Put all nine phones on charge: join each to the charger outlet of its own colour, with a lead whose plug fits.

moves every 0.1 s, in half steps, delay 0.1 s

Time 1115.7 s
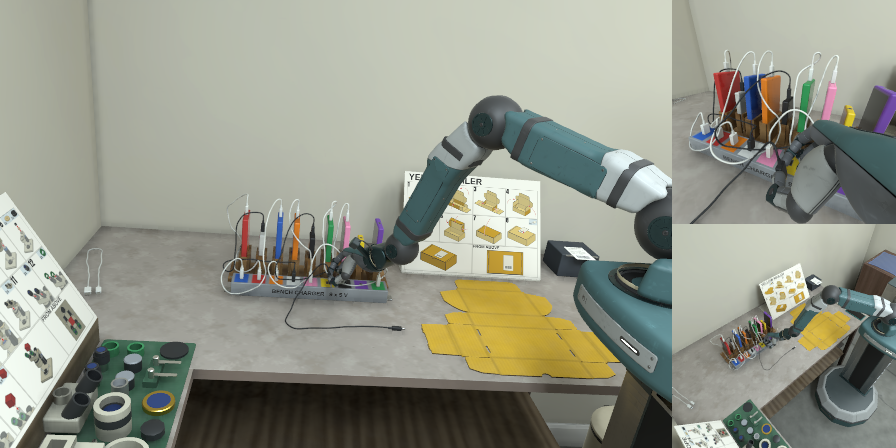C521 R513661566438579497491496599004t520532607i518558608m506545562e579545509

hold
hold
hold
hold
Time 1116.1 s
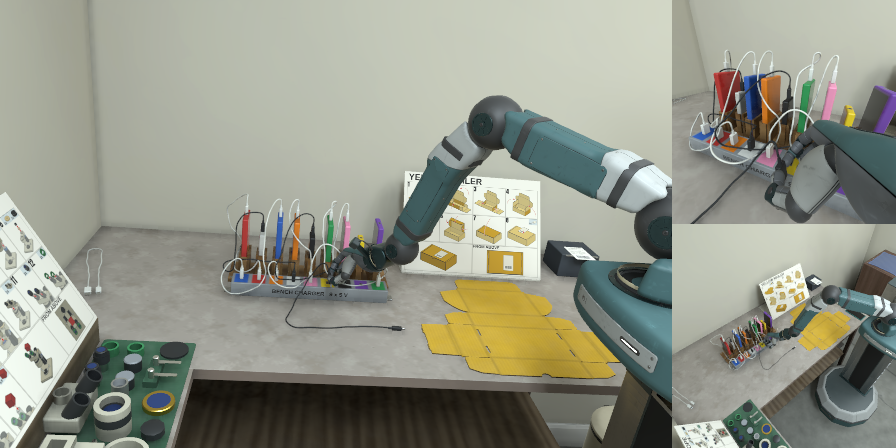C521 R513661566438579497491496599004t521532607i518558608m506545562e579545509

hold
hold
R493506527499508511500
R488510551499514517500
R489510549499514517500t500513493i503487493
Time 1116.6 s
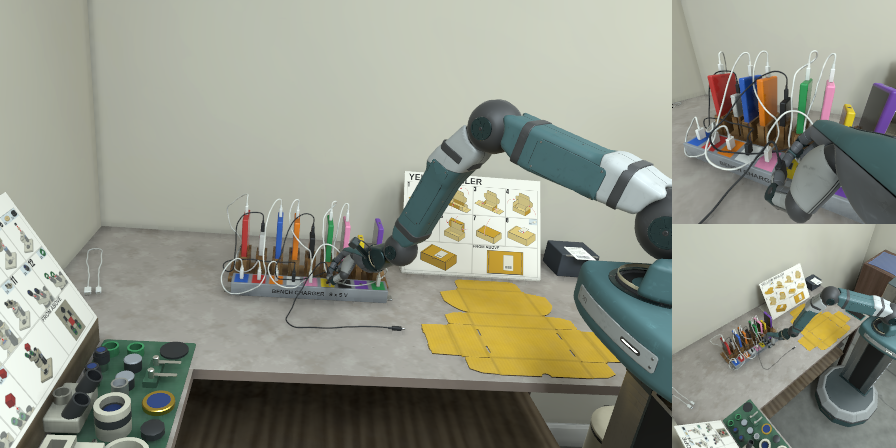C521 R512662570435576499495496600004t521532607i518558608m506545562e579547510

R494508537500510513500t500516491i503485491
R499508525496508507500t499516491i503484490
R501508518490508503500t499512494i498487493
R500510515490506501500i500487492
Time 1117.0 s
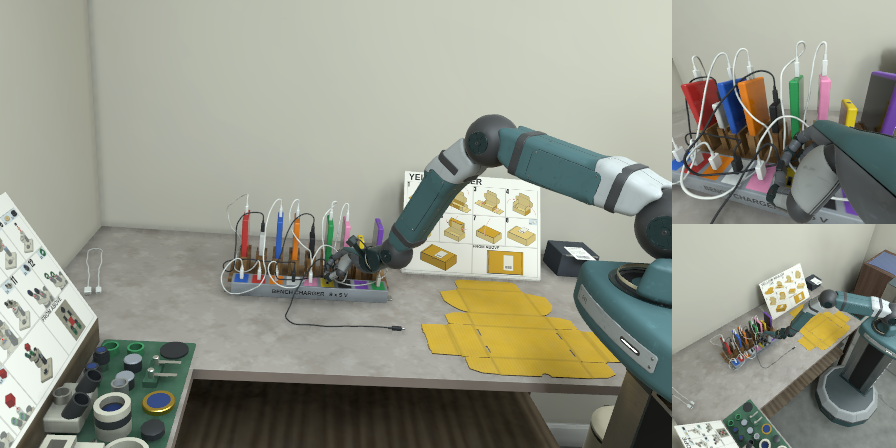C521 R510663577429570502502499600004t519533607i519559609m506545562e580554513

R501512512494504500500t500513493
R502510506496502499500i503486492
hold
Rt501516491i503484490
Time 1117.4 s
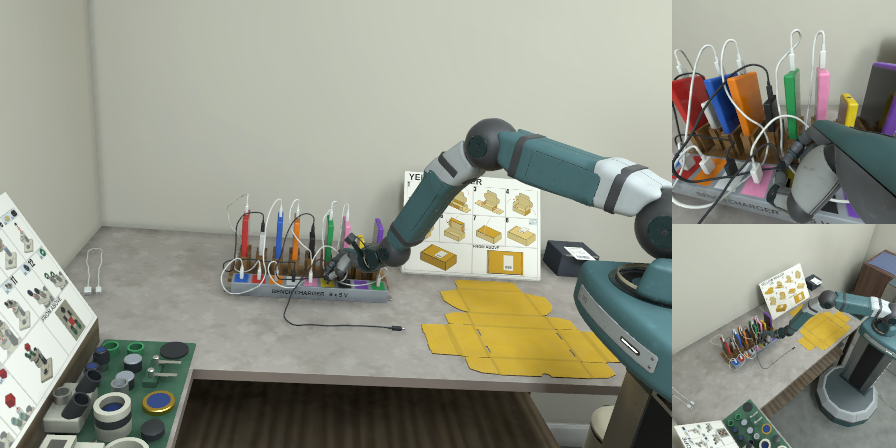C521 R510665579429570501505504600004t518532607i518559609m506545562e580556513

Rt501518490i504482489
Rt502520488i504480487
Rt502523486i504478485
Rt502525484i505476483
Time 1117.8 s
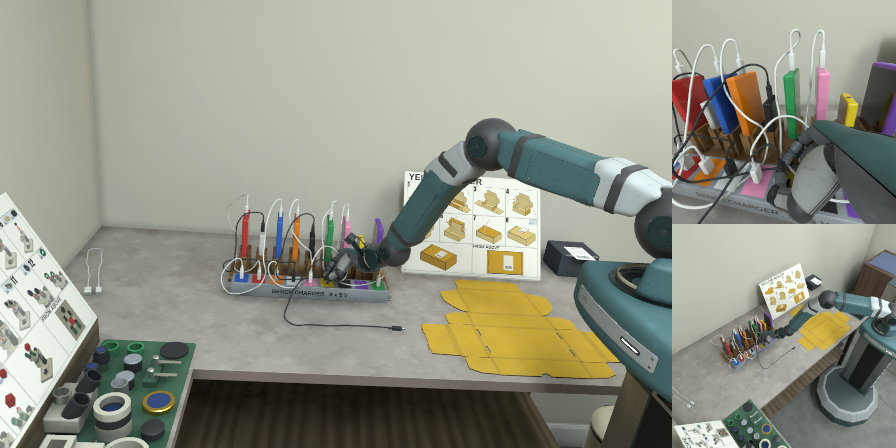C521 R510665579429570501505504600004t518532607i518559609m506545562e580556513

Rt503526483i506475481
R504504499
R506506498
R508506498
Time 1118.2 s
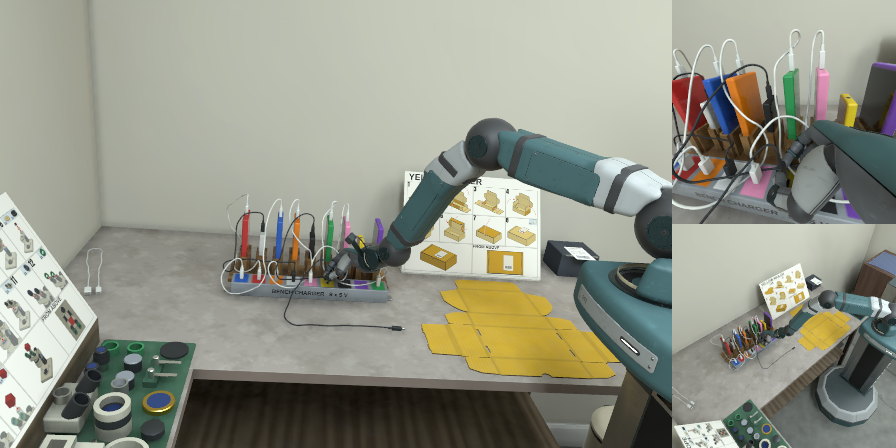C521 R511665580429570501505503600004t518532607i518558609m506545562e580556513

R508504500500502500500
R506502500
R506502498499500498500
R506502498498498494500
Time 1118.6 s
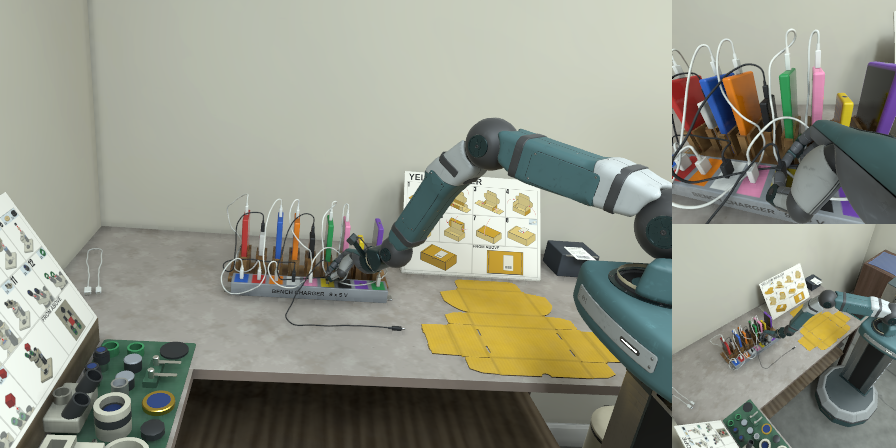C521 R512665580429570502506503600004t519532608i518558609m506545562e581556514

R504502499499494488500
R502502499500492485500
R500502500502490485500
R500502500504488484500
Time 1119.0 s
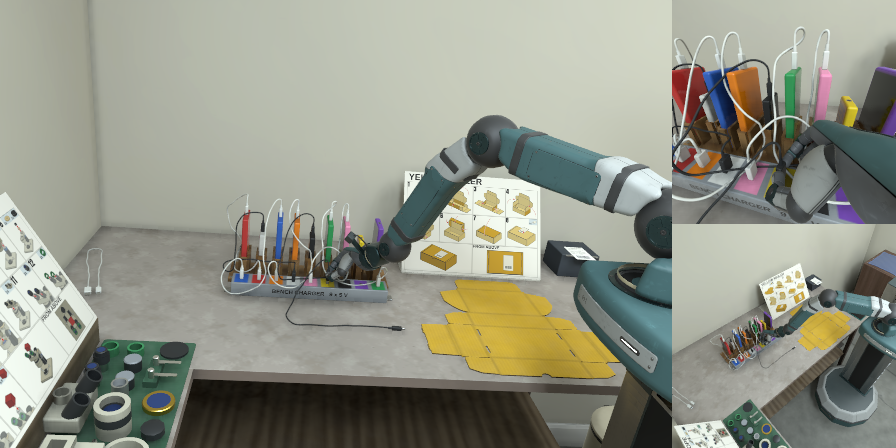C521 R512665580435576499502503600004t520532608i518558609m506545562e581554514

R502502499504488484500
R502502499504488486500
R502504499507488488500
R502504499508490491500
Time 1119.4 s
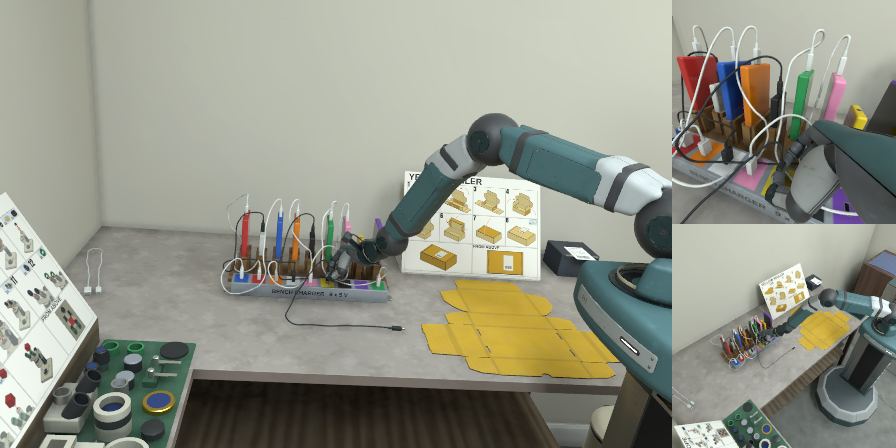C521 R512666580444582496493500600004t520532608i518558609m506545562e581553513

R502504499508494498500
R501502498506496500500
R503502495
hold
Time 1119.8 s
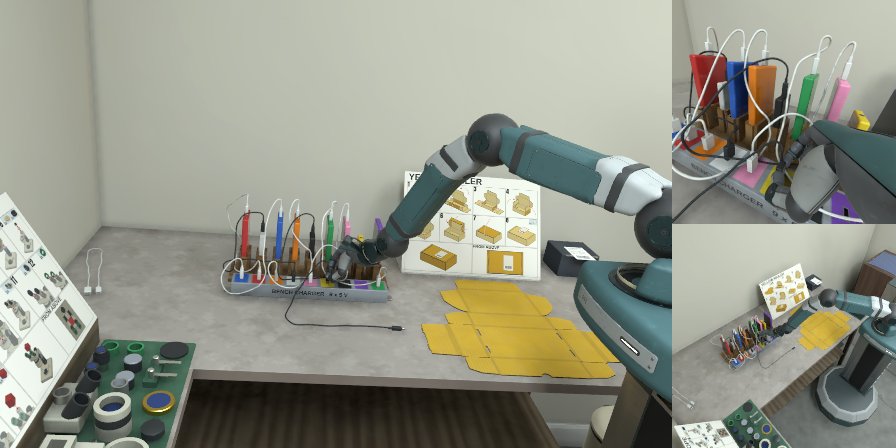C521 R512666579445584498489495599004t521532608i518558609m506545562e581554513

hold
hold
R502504499500496494500t501529478i506474478
R501506502500492487500t501530478i507473478
R501506502502490485500
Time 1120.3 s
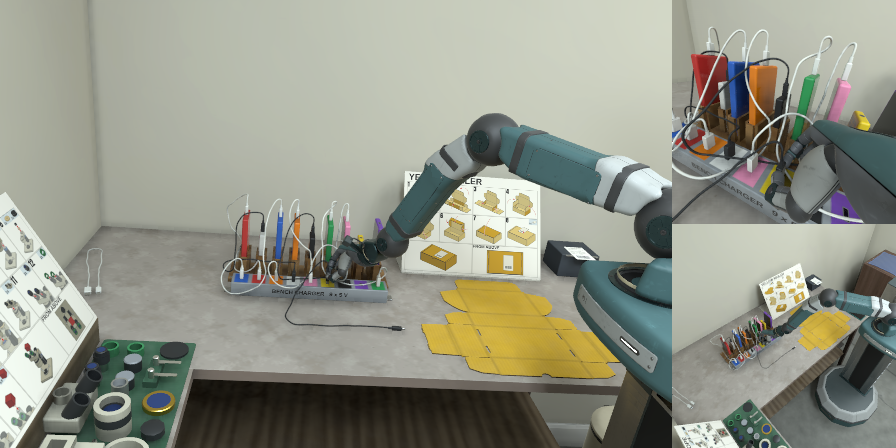C521 R512666579447584498488495599004t521532608i518558609m506545562e581553513

R500508500501492489500
R502510499500500500500
R506512500498508509500
R506512498499504504500
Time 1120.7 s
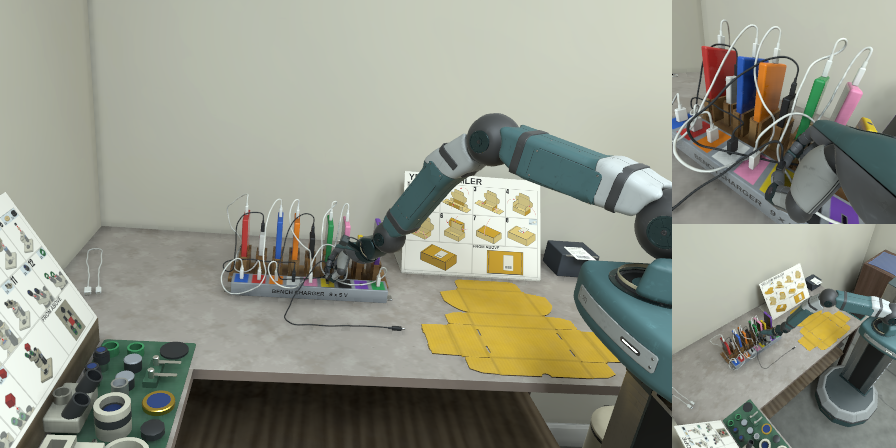C521 R512666579451587496483495598004t521532608i518558609m506545562e581554513

R502512499501496496500
R502514499
R504516499499500498500
R504520499
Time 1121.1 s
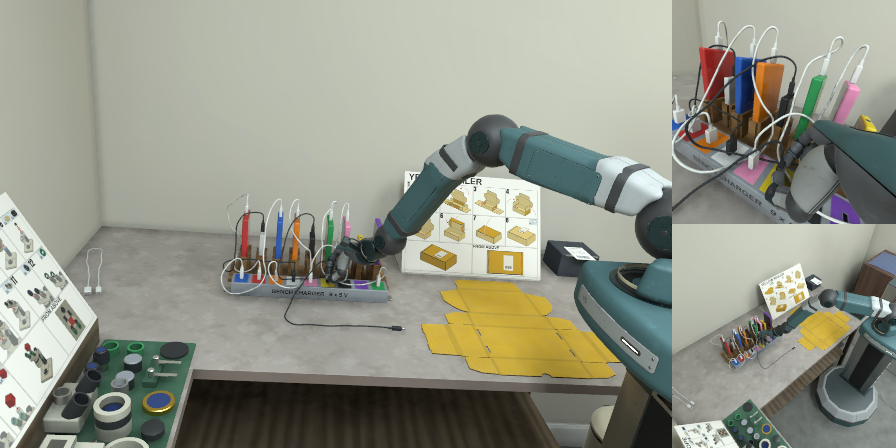C521 R512666580450587497484495599004t521532608i518558609m506545562e581554513

R504522499
R504522499
R502520499
R499514498
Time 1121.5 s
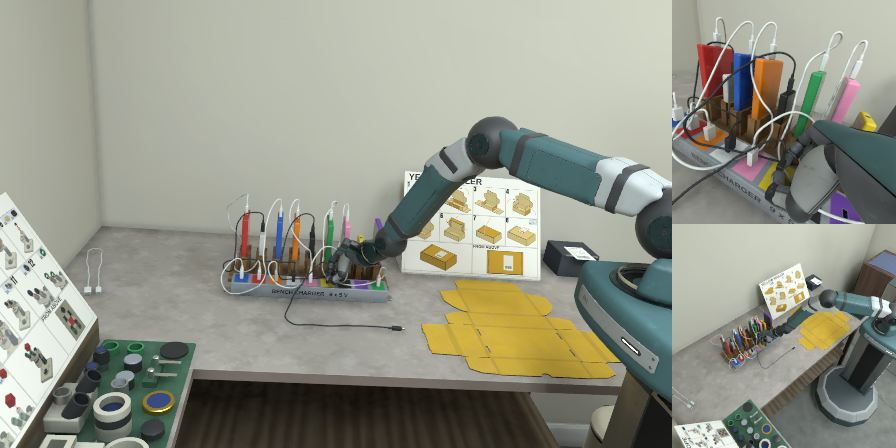C521 R513668580450587497484495599004t521532608i518558609m506545562e581555514

hold
hold
hold
hold
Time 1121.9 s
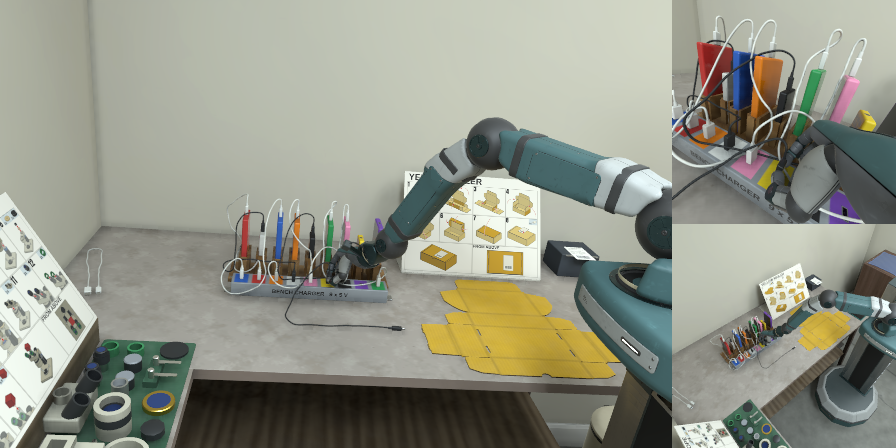C521 R513668580450587497484494599004t521532608i518558609m506545562e581556514

hold
R498504499
R500498500500500500500t501530478
Rt500523484i505480484m500499503
Rt497508494i501496494m500498507
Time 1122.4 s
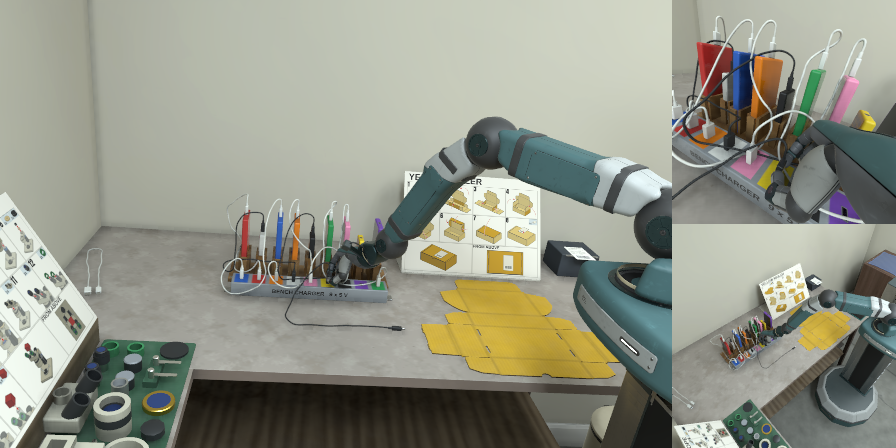C521 R513668580450587497485494599004t521532608i518558609m506545562e581555514

Rt496495498i499508498m500500508
Rt496493498i499511498m500501508
R498498501t496492500i499511500m500500507
Rt499496500i499509500m500499506
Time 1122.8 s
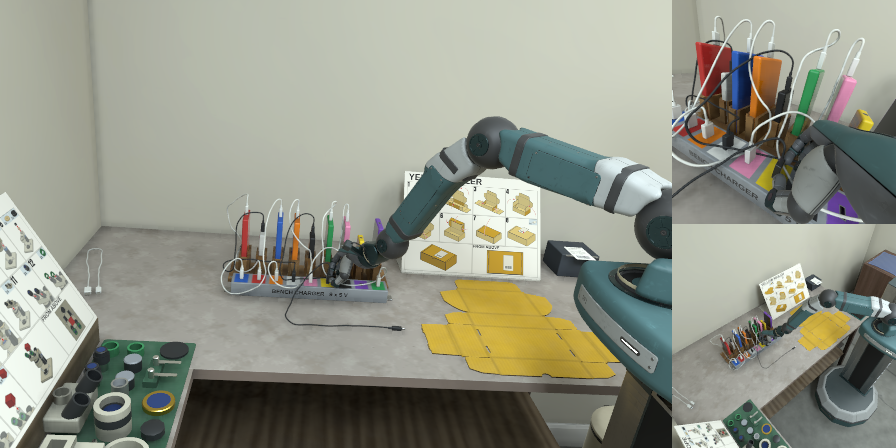C521 R514668580450587497485494599011t517528606i518564607m507544571e581555514

Rt500499500i499507500m499500505
R496494499t500501500i499506501m499501504
R508474498500500500500t500501500
R520458490500502500500t500501500
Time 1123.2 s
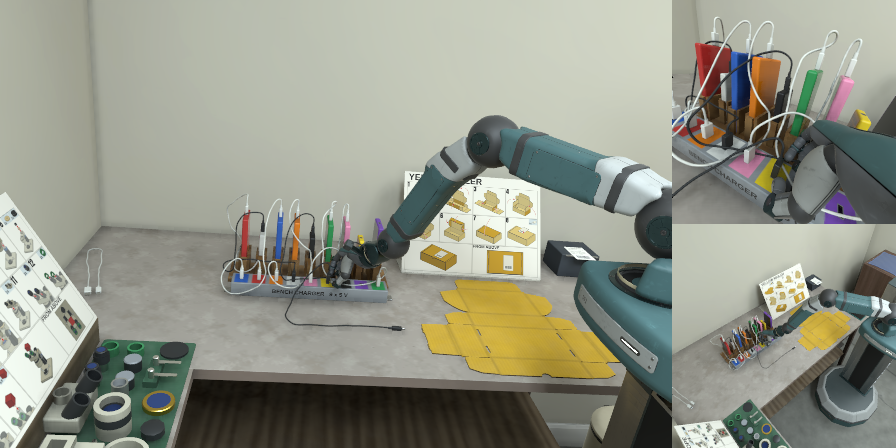C521 R515667580450587498485494599016t517526606i517570607m506544577e581554514

R519464465500498500500i500498500
R510478441500494500500i500496500
R503490432498494499500
R503494432498494499500i500497500m501500498
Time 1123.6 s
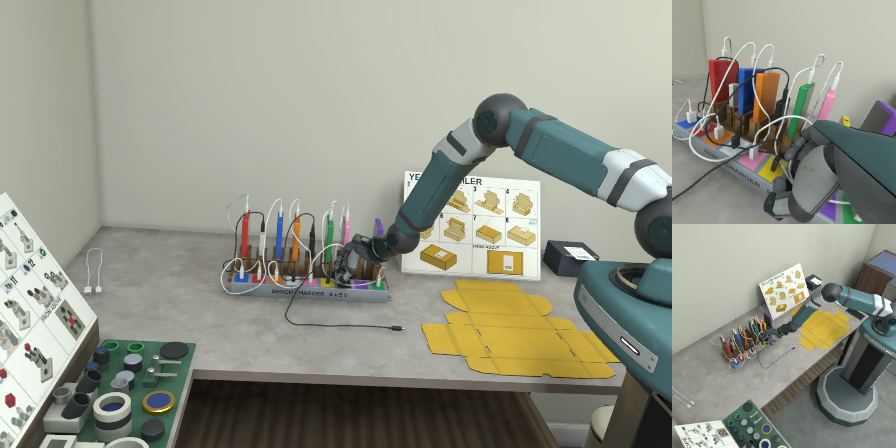C521 R518661571450587497483494598015t517526606i517570608m506544578e582544512

R503494432500492500500m501500498
R504494436500492500500m500500498
R503498460i500499500m500499498
hold
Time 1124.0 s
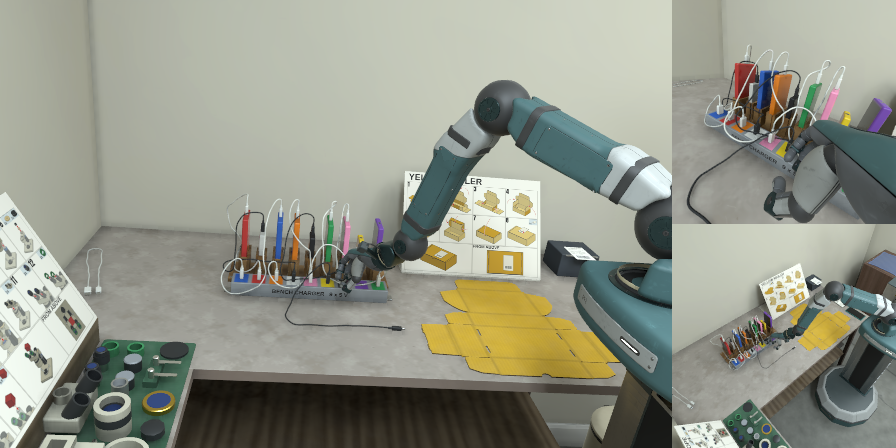C521 R519659557451587494478494597014t517527606i517568608m506544576e580538507

hold
R498500499
hold
hold
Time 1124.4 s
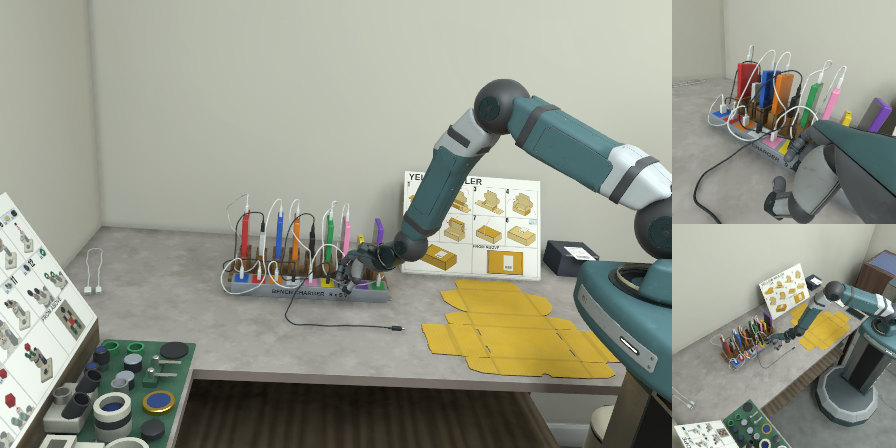C521 R519660557450587494478495597013t517527606i517567608m506543575e580537507

R542502502504498493500
R583506505506498484500
R597506503505498482500
R596506499505496482500
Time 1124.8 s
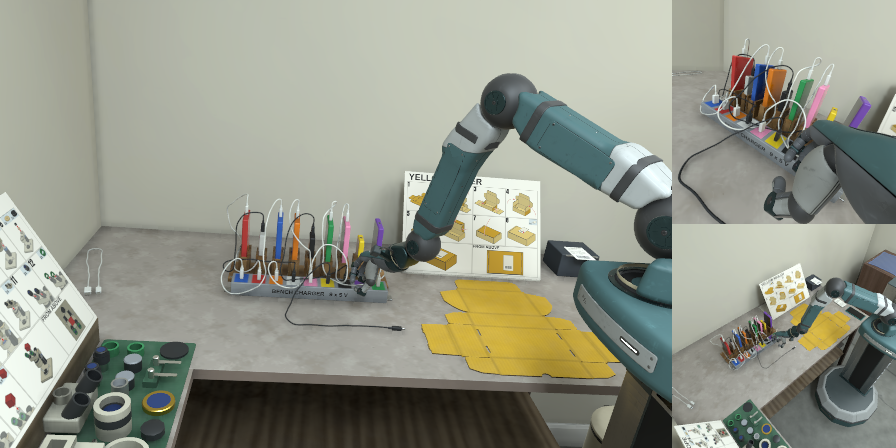C521 R531660557457590495477494597013t517527606i517567608m506543575e583535508

R592506494505496480500
R588506493503496482500
R573504493502496485500
R554504492500496487500
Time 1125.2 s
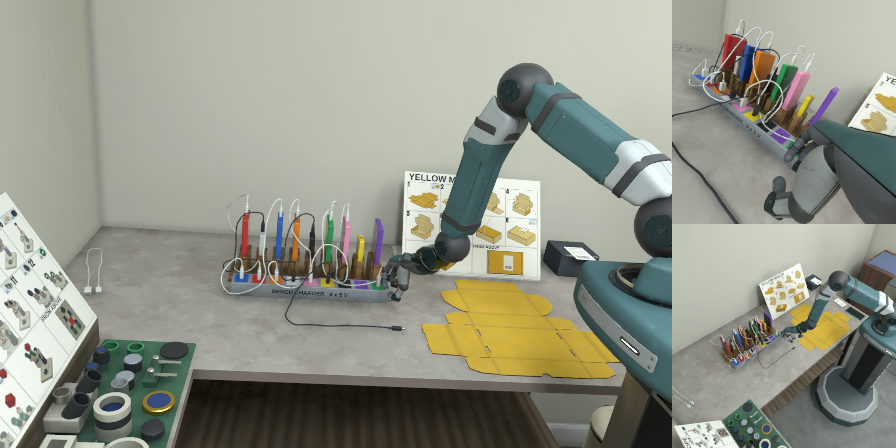C521 R550662556469595498473494596013t517527606i517567608m506543575e590530512

R530504495
hold
R501500502500500500500
hold
hold
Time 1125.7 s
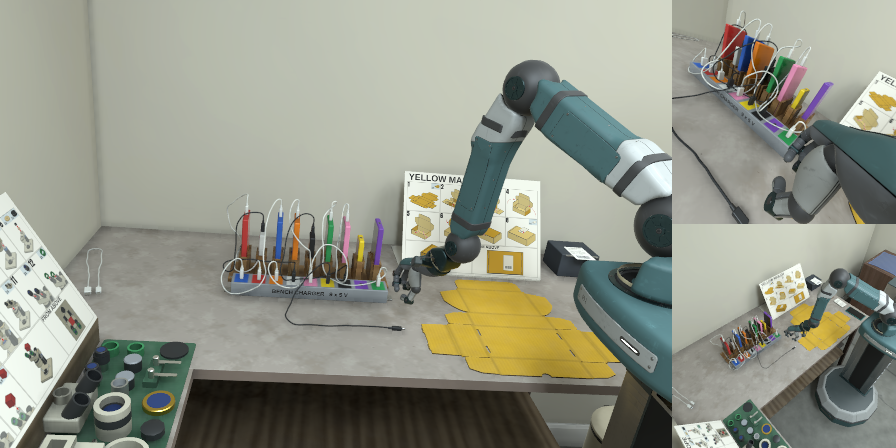C521 R556662555474596497472495596013t517527606i517567608m506543575e593528513

hold
R498528471498506509500t500502499i500498499
R494556445495512518500t501507498i501493497m500500497
R494558445495512518500t501503499i501496499m500500499
R496546459496508516500t501508497i501492497m500500497
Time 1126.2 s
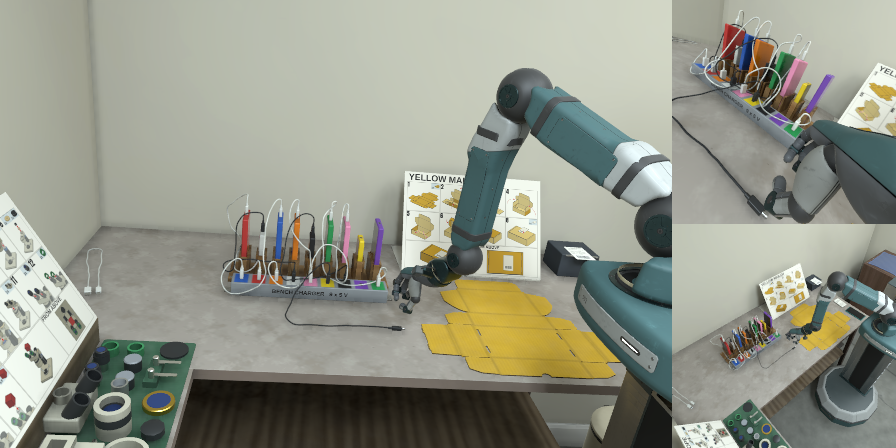C521 R555668549467594497476495597011t517528606i518565607m506543574e590534513

R499536475498504509500t500497502i500503502m500501502
R499530490499502504500i499503502
R499522496i499505502
R499514498
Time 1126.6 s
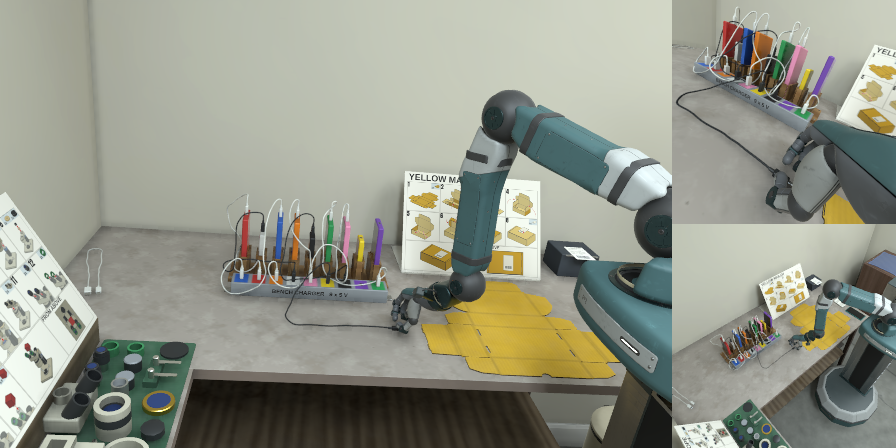C521 R554677543460592497481495598008t518530606i518564607m506544574e586543515

R500506500
hold
hold
Rt500505499i501495500
hold
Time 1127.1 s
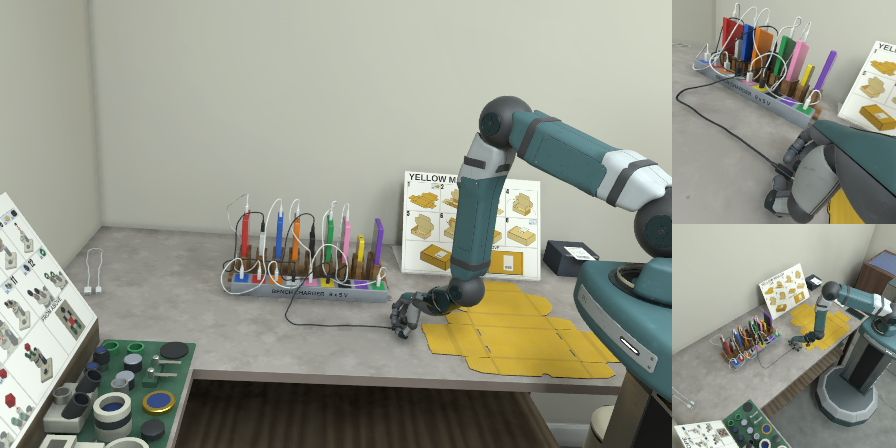C521 R554679543460592497481495598011t518528607i517566608m506544575e586545515

hold
Ri500495500
Rt500501500i500495500
Rt500501500i500495500
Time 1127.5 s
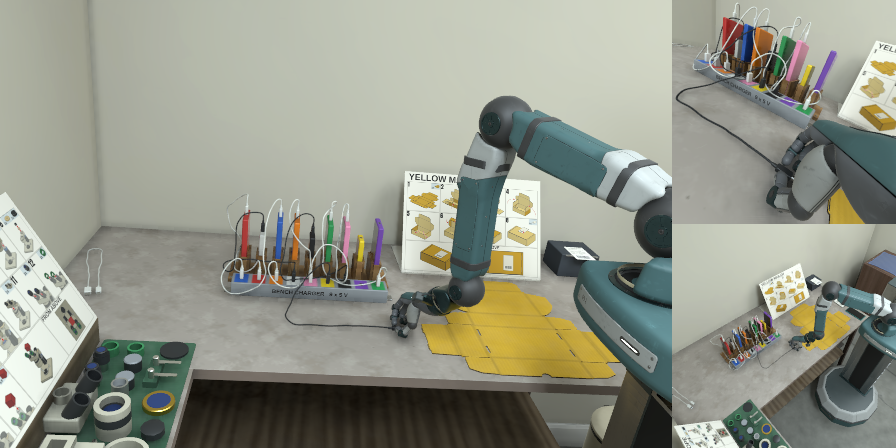C521 R554679543460592497481495598004t518533606i518560608m506544575e586545515

Rt500503500i501495500
Ri501495500
Rt500502499i500497498m500500499
Rt501508495i501492494m500500497
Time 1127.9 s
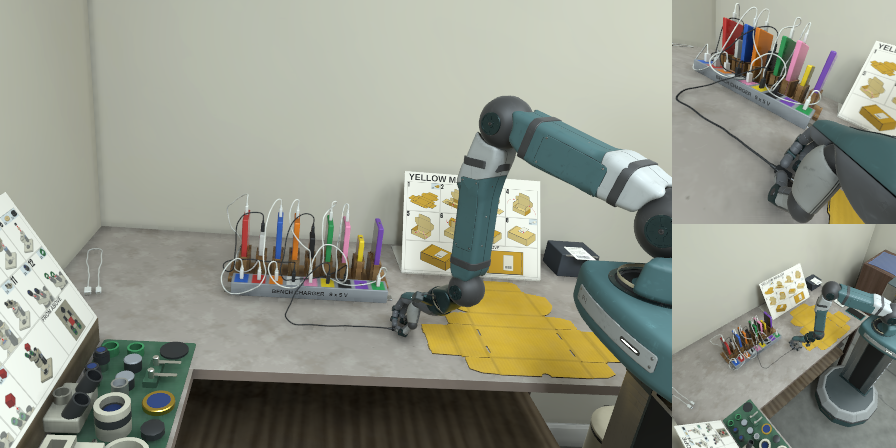C521 R554679543460592497481495598001t518534606i519556608m506544575e586545515

Rt502514491i503487490
Rt502516491i503486490m500500497
Rt502517491i503484490m500500497
Rm500500497
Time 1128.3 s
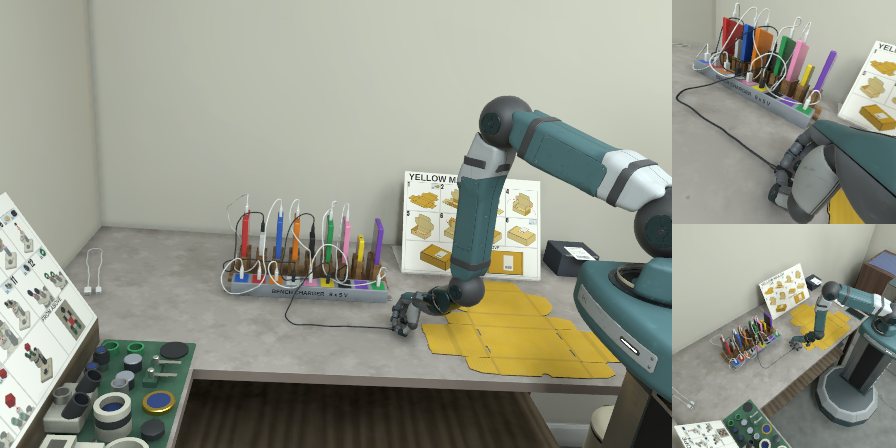C521 R554679543460592497481495598000t518534606i519555608m506544572e586545515

Rt502517490m500500497
Rm500500497
hold
R500502500499498498500t502516491i502486490m500500497
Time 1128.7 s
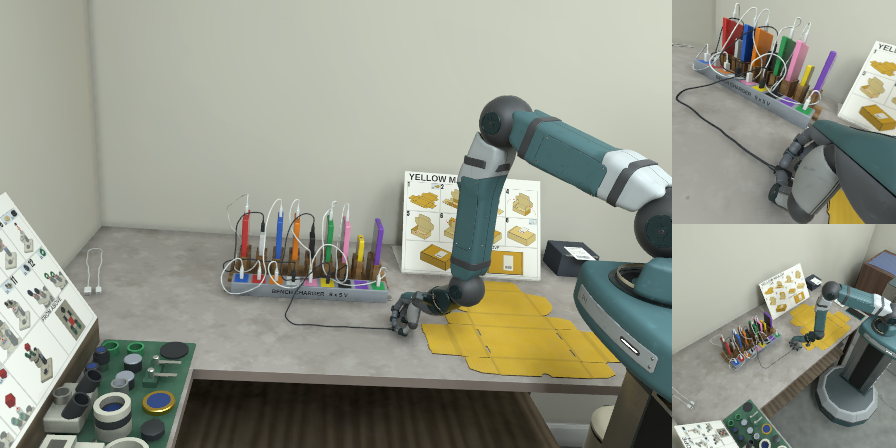C521 R554679543460592497481495598000t518535606i520555608m506544568e586545515

R498502501502490491500t502513493i502488492m500500497
R498504501505482482500t501512494i501490493
R498504499508476477500t501510494i501491494m500500497
R496502499508474477500t501509495i502492495m500501498
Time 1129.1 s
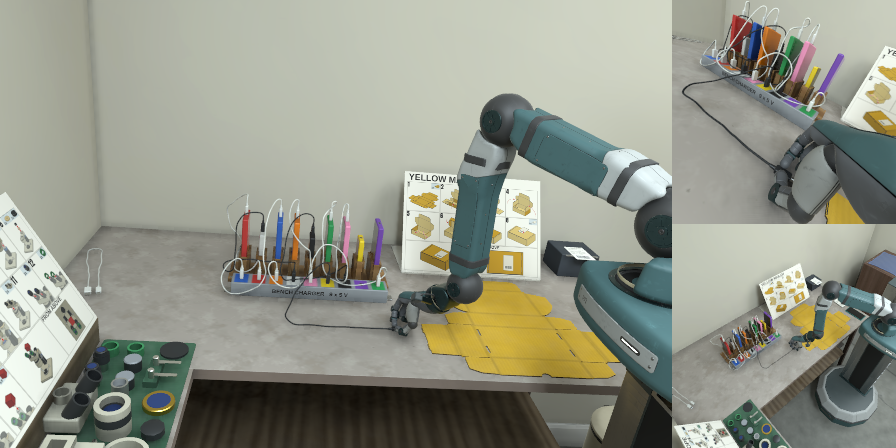C521 R554679543467594496474495596000t518534606i519555608m507544565e586544515

R496502499508472477500t500508496i500492496
R498502499510472478500i502492496
R498502499511472480500i500493496
R497502497511472482500t500507497
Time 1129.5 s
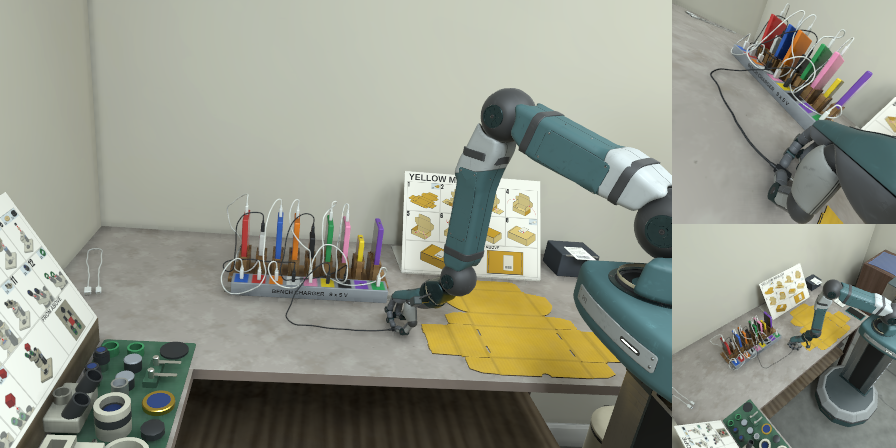C521 R554679543484599497454495589001t518535606i519555608m507545563e585541513

R497502497513472481500
R498502499513470481500
R498502499514472483500
R499502498516472485500i501493497
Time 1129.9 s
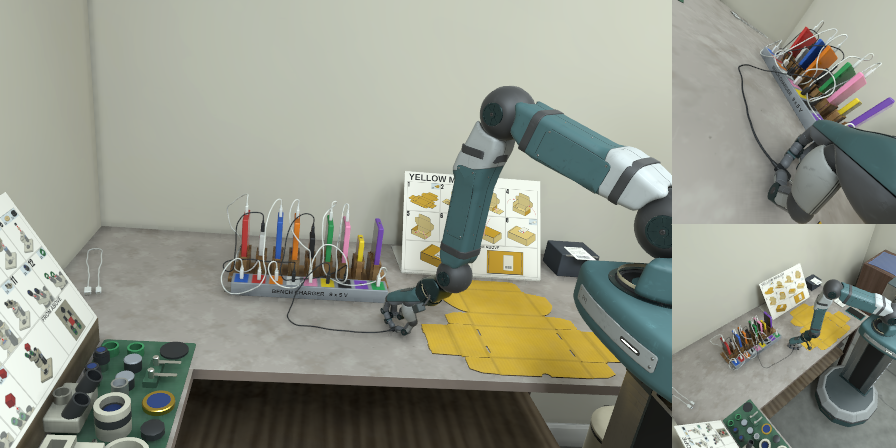C521 R554679543497600505435495576001t518535606i519555608m507545563e584540512

R499502496516472485500
R499502496516472485500
R499502496519472486500
R499502498519472488500
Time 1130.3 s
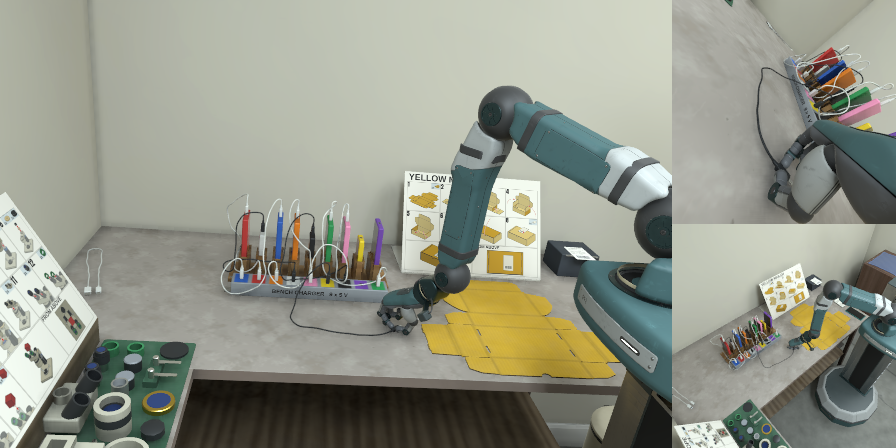C521 R554679543507598517420495560001t518535606i519555608m507545563e583540511

R499502498521474487500
R499502498522474489500
R499502498522474489500
R499502496524474489500
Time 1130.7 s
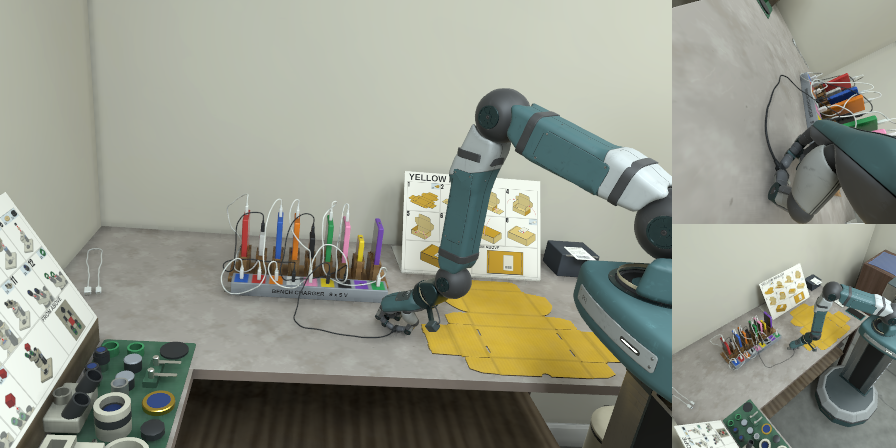C521 R554679544510593534409495542001t518535606i519556608m507545563e582542511

R501504496524476491500
R501504498527478492500
R501504498527478494500
R501504498529478493500
